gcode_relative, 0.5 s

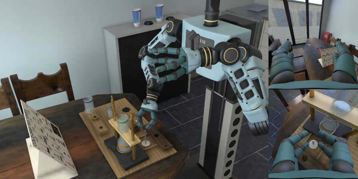R 399 -44 140, 55 41 -73, 59 -81 0, 25, tips 18 -21 131, 19 21 131, -19 20 131, -19 -20 131. L 518 271 645, 93 -37 -7, -37 -93 2, 112, tips 19 66 131, 19 -66 131, -19 -66 131, -19 66 131. Base. Camera 900 886 992, -38 -77 -51, -88 47 -6

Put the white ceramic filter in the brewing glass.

T1 G91 G1 X5.7 Y4.1 Z-20.8 A0.0 B0.0 C0.0 S25.7
